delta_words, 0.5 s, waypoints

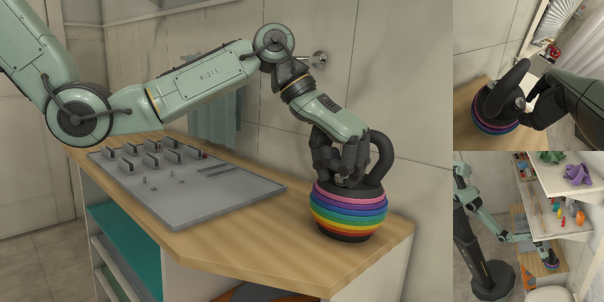R 208 208 536, 9 99 11, 76 0 -65, 16, tips 20 32 149, 20 81 150, 8 53 89, -13 48 79. Base. Camera 345, 0 29 96, 100 -1 0

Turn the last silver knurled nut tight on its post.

R right 18 down 1 away 31 tipaway 0 close 1t501501499i500498499m500500499r500500500 B500500500
